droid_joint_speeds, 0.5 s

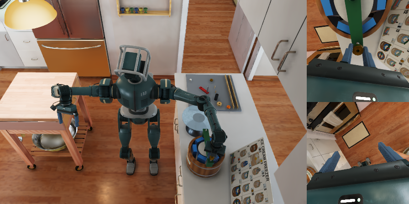R joints 129 77 -85 110 -80 107 -125, 390 -380 372, 42 0 -91, -32 -94 -15, 110. L joints 118 49 -115 49 106 -99 158, 541 484 256, 0 0 -100, 33 94 0, 28. Torso joints 456. Base. Camera 1266 153 1507, -68 -2 -73, -2 100 0

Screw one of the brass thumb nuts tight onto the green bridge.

[0.00, 0.00, 0.00, 0.00, 0.00, 0.00, 0.00, 0.00, -0.02, 0.03, 0.00, 0.05, -0.01, 0.03, 0.02, 0.82, 0.000, 0.000, 0.000, 0.000]
